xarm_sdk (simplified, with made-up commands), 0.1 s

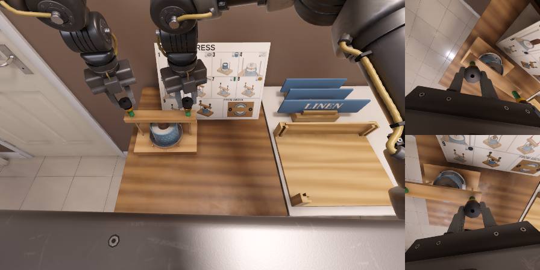R 487 58 227, 0 0 -100, 39 -92 0, 34. L 481 248 227, 0 0 -100, 42 -91 0, 34. Base. Camera 119 2 637, 52 1 -85, 2 -100 0
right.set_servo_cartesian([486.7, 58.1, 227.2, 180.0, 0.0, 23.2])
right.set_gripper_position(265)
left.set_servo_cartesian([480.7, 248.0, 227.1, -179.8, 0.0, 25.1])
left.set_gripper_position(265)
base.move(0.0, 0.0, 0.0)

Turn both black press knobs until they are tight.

right.set_servo_cartesian([486.9, 58.4, 228.1, 180.0, 0.0, 22.7])
right.set_gripper_position(195)
left.set_servo_cartesian([480.7, 247.4, 227.1, -179.9, 0.0, 24.6])
left.set_gripper_position(196)
base.move(-0.1, 0.0, 0.0)
